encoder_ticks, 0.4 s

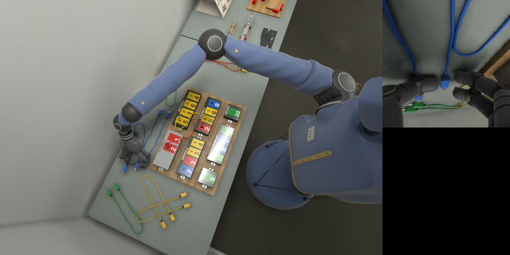R joints 109 13 -124 66 -31 51 -3, 968 93 862, -11 58 -80, -97 10 21, 23, tips 0 -24 159, 15 22 160, -15 23 160. Torso joints 490. Base. Camera 624 265 2005, 6 -32 -95, -100 -5 -5
3287,2201,633,2799,1693,2623,2019,23,0,-24,159,15,22,160,-15,23,160,490,0,0,2048

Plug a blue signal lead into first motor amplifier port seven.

3284,2202,632,2796,1693,2630,2017,24,0,-25,159,15,22,160,-15,23,160,490,0,0,2048
